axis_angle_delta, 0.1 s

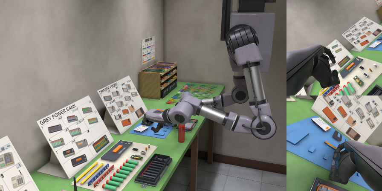R 403 -268 -1, 0 0 -100, 96 -28 0, 11, tips 15 28 108, 22 64 110, 5 44 74, -11 40 66, -27 38 60. L 428 230 203, 45 -21 -87, -79 36 -50, 10, tips 16 -29 108, 22 -64 110, 5 -43 74, -11 -40 66, -27 -37 59. Base. Camera 144 1484 758, 23 -93 -30, -97 -23 -2

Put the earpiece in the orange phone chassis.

right position: 0.0 0.0 -0.2; rotation: -0.03 -1.00 0.01 0.1; gripper: 1.1; thumb: 0.0 0.0 0.0; index: 0.0 0.1 0.0; middle: 0.0 0.0 0.0; ring: 0.0 0.0 0.0; little: 0.0 -0.1 0.0
left position: 0.0 0.0 0.0; gripper: 1.1; thumb: 0.0 0.1 0.0; index: 0.0 0.0 0.0; middle: 0.0 0.0 0.0; ring: 0.0 0.0 0.0; little: 0.0 -0.1 0.0
base: 0.0 0.0 0.0
